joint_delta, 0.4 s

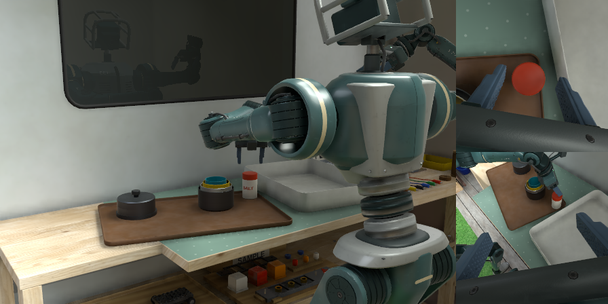R joints 91 104 -46 124 -40 75 -26, 302 -293 1272, 47 67 -57, 85 -53 7, 110. L joints 77 5 -77 66 -120 71 29, 607 -61 965, 39 -24 -89, -52 -85 0, 66. Torso joints 417. Base. Camera -766 927 1338, 82 -54 -20, -55 -84 0

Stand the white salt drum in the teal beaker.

L495500498498496493500500 B500500500
